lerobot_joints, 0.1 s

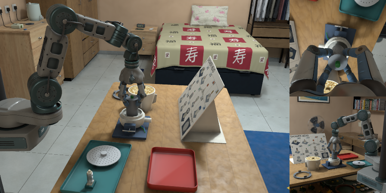R joints 17 -41 12 107 0 60 -112, 546 98 140, 0 0 -100, -72 70 0, 48, tips 0 -33 156, 33 0 157, 0 33 157, -33 0 157. Torso joints 590. Base. Camera 554 -1037 675, 4 91 -41, 100 -4 1
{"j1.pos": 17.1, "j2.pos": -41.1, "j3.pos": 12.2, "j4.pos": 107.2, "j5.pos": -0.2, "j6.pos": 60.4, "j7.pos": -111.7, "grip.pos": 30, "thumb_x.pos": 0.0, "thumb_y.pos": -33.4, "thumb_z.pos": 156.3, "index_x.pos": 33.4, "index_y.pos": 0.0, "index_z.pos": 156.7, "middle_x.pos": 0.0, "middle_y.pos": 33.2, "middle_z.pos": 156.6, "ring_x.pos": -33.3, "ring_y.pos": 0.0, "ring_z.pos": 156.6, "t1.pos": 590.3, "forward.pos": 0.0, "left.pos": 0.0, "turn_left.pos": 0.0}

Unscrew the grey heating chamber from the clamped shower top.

{"j1.pos": 16.9, "j2.pos": -40.8, "j3.pos": 12.1, "j4.pos": 107.2, "j5.pos": -0.2, "j6.pos": 60.5, "j7.pos": -110.3, "grip.pos": 31, "thumb_x.pos": 0.0, "thumb_y.pos": -35.4, "thumb_z.pos": 156.3, "index_x.pos": 35.3, "index_y.pos": 0.0, "index_z.pos": 156.7, "middle_x.pos": 0.0, "middle_y.pos": 35.2, "middle_z.pos": 156.6, "ring_x.pos": -35.3, "ring_y.pos": 0.0, "ring_z.pos": 156.6, "t1.pos": 590.3, "forward.pos": 0.0, "left.pos": 0.0, "turn_left.pos": 0.0}
